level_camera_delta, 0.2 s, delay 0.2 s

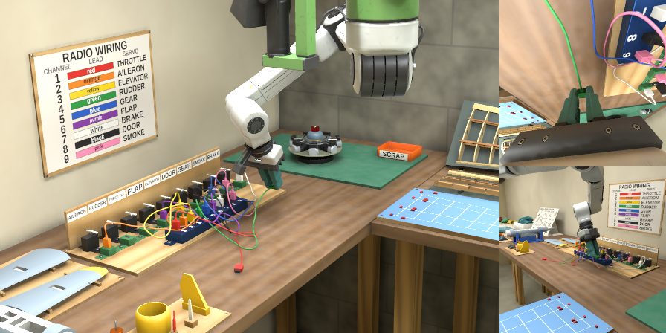R 40 662 1901, 25 88 40, -84 0 54, 17. Base. Camera 756, -1 31 95, 100 3 0

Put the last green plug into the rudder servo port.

R435463423475502516483 B500500500
